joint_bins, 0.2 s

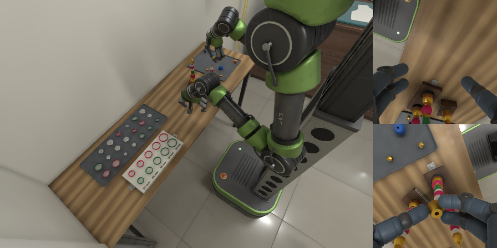R joints -23 -3 133 -27 -98 -147, 426 -126 1015, 0 0 -100, -93 36 0, 12, tips 0 -16 129, 12 12 130, -12 14 131. L joints -13 -25 135 -12 -69 -140, 373 144 937, 10 -25 -96, 93 36 0, 71, tips 0 45 145, 12 -43 146, -12 -43 147. Torso joints 683. Base. Camera 29 603 1629, 38 -42 -82, -82 -57 -8

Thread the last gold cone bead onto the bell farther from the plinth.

126 130 127 129 128 127 17 128 128 128 128 128 128 128 128 128 128 128 128 128 128 128 145 128 128 128 128 128 128 128 128 128 128 128 128 128
